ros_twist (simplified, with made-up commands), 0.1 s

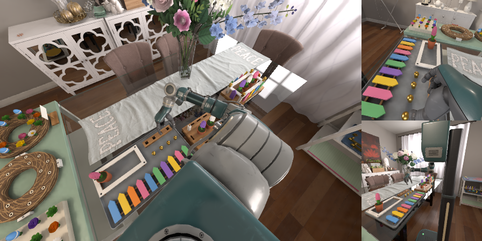R 358 -209 138, -45 12 -88, 28 96 -1, 45, tips 15 6 124, 15 88 126, 6 43 74, -10 41 66, -21 40 59. Base. Head -46 60. Camera 99 -53 756, 34 -35 -87, -72 -69 0

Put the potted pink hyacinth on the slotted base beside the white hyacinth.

twist: {linear: {x: 0.084, y: 0.218, z: 0.008}, angular: {x: -0.01, y: 0.02, z: -0.21}}
gripper: {position: 0.045}
thumb: {thumb_x: 0.000, thumb_y: 0.000, thumb_z: 0.000}
index: {index_x: 0.000, index_y: 0.000, index_z: 0.000}
middle: {middle_x: 0.000, middle_y: 0.000, middle_z: 0.000}
ring: {ring_x: 0.000, ring_y: 0.000, ring_z: 0.000}
little: {little_x: 0.000, little_y: 0.000, little_z: 0.000}
cmd_vel: {linear: {x: 0.000, y: 0.000}, angular: {z: 0.00}}
head: {pan: 0.00, tilt: 0.00}
